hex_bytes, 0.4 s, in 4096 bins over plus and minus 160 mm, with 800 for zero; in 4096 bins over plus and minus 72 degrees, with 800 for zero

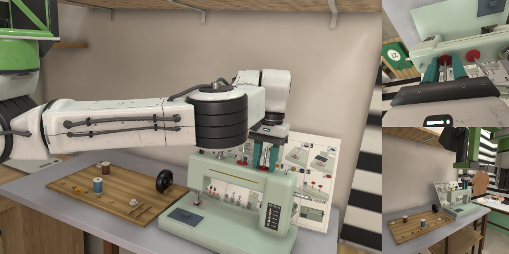R 223 316 776, 0 100 0, -86 0 50, 33. Base. Camera 540, 2 27 96, 100 -6 0

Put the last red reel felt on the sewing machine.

7FF7FE79580080080090F800800800
